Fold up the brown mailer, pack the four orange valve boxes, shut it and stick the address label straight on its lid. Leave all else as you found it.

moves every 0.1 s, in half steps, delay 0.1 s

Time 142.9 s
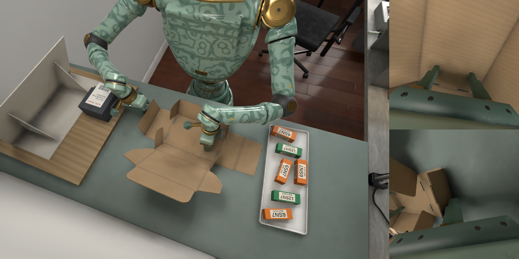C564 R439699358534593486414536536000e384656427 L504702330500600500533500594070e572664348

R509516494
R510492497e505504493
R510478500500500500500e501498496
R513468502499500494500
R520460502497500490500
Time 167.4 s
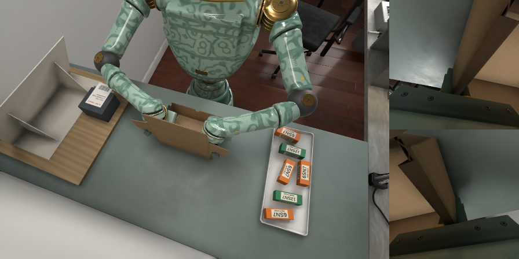C564 R461700358512592536407498536009e406648391 L515698340515591539407500536009e576643337

L504542501e488526506
Le488524506
hold
hold
R501514506512504501517 L505526503508500489517
R501512506 L505518503
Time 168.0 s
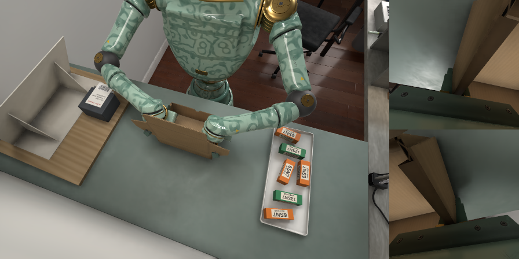C564 R461700358512592536407498536009e406648391 L515700339515592536407501536009e577645337

R499508504 L505512503
R499500504507502500500 L504496505507500493500
R500464507499500502500e488482499 L503458507503500500500
R501422508489500502524e477458498 L504416508493500507540
R499398509482498502500e468438500 L517396504482500512540
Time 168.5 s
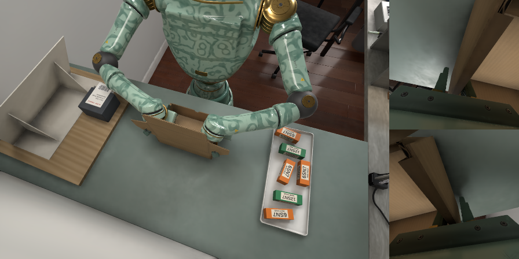C564 R461697358511592537407497537026e405646390 L515697339516592535407502536027e578642336

R496402509480494501500e469438502 L534406500476500513540
R484426506476476500500e471458509 L565434485474500513540
R476452503470458501500e473482518 L592460474469502512515
R470464504467448501500e470498525 L608478476470502511500
R468466504467446501500e472506529 L612486481474502509500
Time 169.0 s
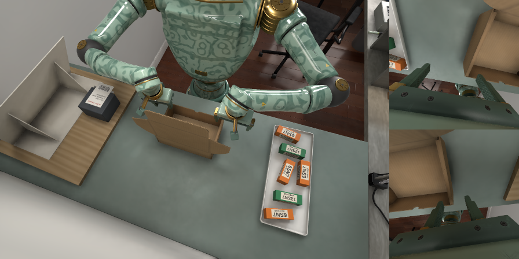C564 R458676359507598516402503521050e397634392 L528676337504599513407499536110e597630340

R466468503467446501500e471512534 L612494491487506505500
R467468501467446501500e473518538 L613500499494510501500
R468470500467446501500e477526540 L614506505498510499500
R471470496467448501500e480534542 L615508508501510498500
R471472492467448501500e487542542 L612510508501510498500
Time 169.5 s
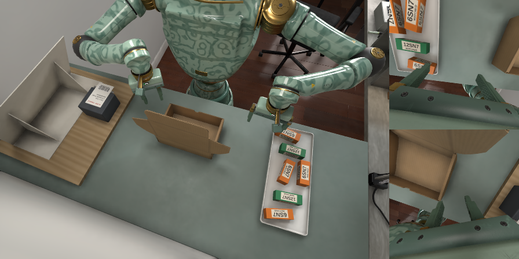C564 R450667360506599488404502470050e389638402 L558675334499600500409499542110e625623363

R472470485468448500500e494550543 L610516507500510497500
R465466473476446493500e501552540 L591540506498510499500
R457460460483444483500e509546529 L568562504500508500500
R454462443489444477500e519536504 L536546501
R454464430491444474500e526520477 L512518501
